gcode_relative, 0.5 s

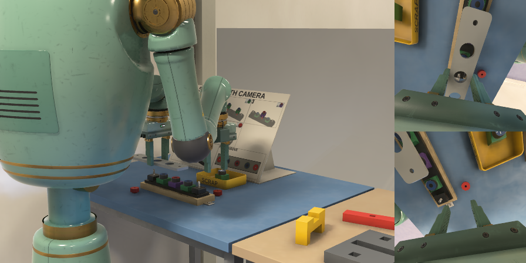R 389 -221 95, 0 -1 -100, 83 -56 1, 46. L 426 -21 89, -1 1 -100, -92 40 1, 45. Base. Camera -1105 -790 496, 91 38 -18, 38 -92 -1

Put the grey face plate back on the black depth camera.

T1 G91 G1 X7.9 Y-37.8 Z-0.1 A0.1 B-0.3 C-34.5 S45.7
T2 G91 G1 X-27.9 Y-62.8 Z-10.9 A0.0 B0.0 C0.0 S35.0
